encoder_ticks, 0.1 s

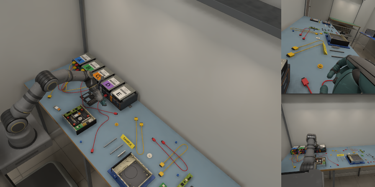R joints 4 45 14 82 119 -74 -15, 568 -97 88, 41 -26 -88, -50 -87 3, 9, tips 15 24 91, 15 55 92, 6 36 62. Torso joints 564. Base. Camera -29 -872 1203, 54 44 -72, 71 -70 10
2094,2561,2210,2979,3405,1207,1875,9,15,24,91,15,55,92,6,36,62,564,0,0,2048

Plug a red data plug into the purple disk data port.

2106,2622,2191,2944,3392,1224,1889,9,15,23,91,14,55,91,6,37,61,564,0,0,2048
